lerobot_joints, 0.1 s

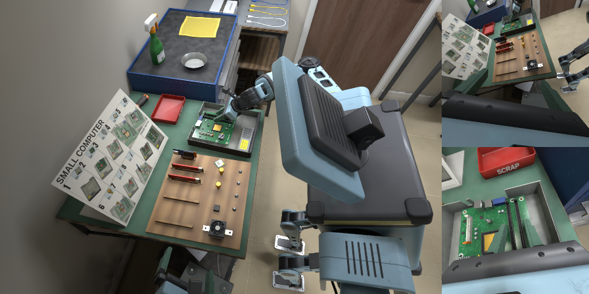R joints 90 75 -70 124 -137 62 61, 543 -369 35, 68 -4 -73, -6 -100 -1, 38. L joints 11 114 20 101 -15 65 -111, 472 316 247, 14 -80 -58, -87 18 -46, 110. Torso joints 380. Base. Camera 374 424 911, 11 -57 -81, -98 -20 0
{"right_j1.pos": 89.9, "right_j2.pos": 75.4, "right_j3.pos": -69.7, "right_j4.pos": 123.6, "right_j5.pos": -136.9, "right_j6.pos": 61.9, "right_j7.pos": 61.1, "right_grip.pos": 35, "left_j1.pos": 10.8, "left_j2.pos": 114.2, "left_j3.pos": 19.5, "left_j4.pos": 101.0, "left_j5.pos": -15.1, "left_j6.pos": 64.6, "left_j7.pos": -111.1, "left_grip.pos": 100, "t1.pos": 380.5, "forward.pos": 0.0, "left.pos": 0.0, "turn_left.pos": 0.0}

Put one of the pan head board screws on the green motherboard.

{"right_j1.pos": 90.2, "right_j2.pos": 75.4, "right_j3.pos": -69.5, "right_j4.pos": 123.7, "right_j5.pos": -136.4, "right_j6.pos": 62.2, "right_j7.pos": 60.9, "right_grip.pos": 35, "left_j1.pos": 10.8, "left_j2.pos": 114.2, "left_j3.pos": 19.5, "left_j4.pos": 101.0, "left_j5.pos": -15.1, "left_j6.pos": 64.6, "left_j7.pos": -111.1, "left_grip.pos": 100, "t1.pos": 380.5, "forward.pos": -0.1, "left.pos": -0.1, "turn_left.pos": 0.0}
